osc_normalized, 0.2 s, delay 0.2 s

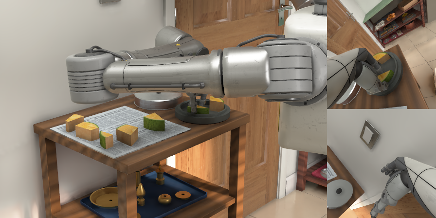R 584 -381 330, 0 0 -100, 100 0 0, 104, tips 9 -10 133, 25 112 135, 7 113 135, -11 113 131. L 413 -165 44, -1 -1 -100, 11 99 -1, 13, tips 15 -29 134, 17 -67 136, 7 -49 70, -11 -45 62. Camera -114 1210 546, 40 -86 -33, -91 -42 -1

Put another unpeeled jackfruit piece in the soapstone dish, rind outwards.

[0.000, 0.000, 0.000, 0.000, 0.000, 0.000, -1.00, 0.000, 0.000, 0.000, 0.000, 0.000, 0.000, 0.000, 0.000, 0.000, 0.000, 0.000, 0.000, 0.005, 0.007, 0.076, 0.000, 0.000, 0.000, 0.58, -0.007, 0.038, -0.003, -0.003, -0.045, -0.003, 0.000, 0.003, 0.014, 0.000, 0.001, 0.011]
